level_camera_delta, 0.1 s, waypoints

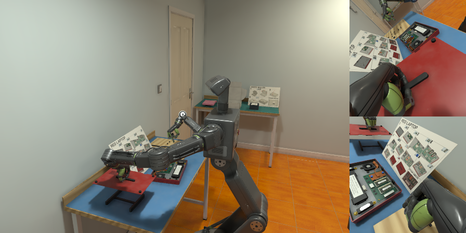R -12 734 1784, 12 93 -36, -96 1 -29, 0, tips 21 44 80, 17 47 124, 6 44 74, -10 40 66, -22 39 60. L -288 742 1223, 1 100 0, -33 1 -94, 2, tips 18 -36 106, 18 -61 108, 6 -45 62, -10 -43 56, -22 -42 51. Base. Camera 877, 0 29 96, 100 0 0

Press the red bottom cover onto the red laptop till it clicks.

R500500500501500501500t500500500i499501501r500500501l500499501 L503474505500497500498t501492496i501508496m500500500r500500500l501500500 B500500500
